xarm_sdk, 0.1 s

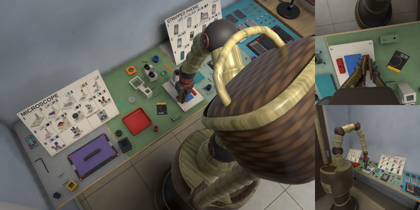R 382 -215 847, 0 0 -100, 28 96 0, 7. Base. Camera 42 404 2092, 29 -35 -89, -73 -68 3
arm.set_servo_cartesian([382.3, -215.5, 847.4, -179.9, -0.2, 163.6])
arm.set_gripper_position(43)
base.move(0.0, 0.0, 0.0)

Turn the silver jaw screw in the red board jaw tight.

arm.set_servo_cartesian([383.1, -215.2, 846.9, -180.0, -0.2, 164.1])
arm.set_gripper_position(140)
base.move(0.1, 0.2, 0.0)
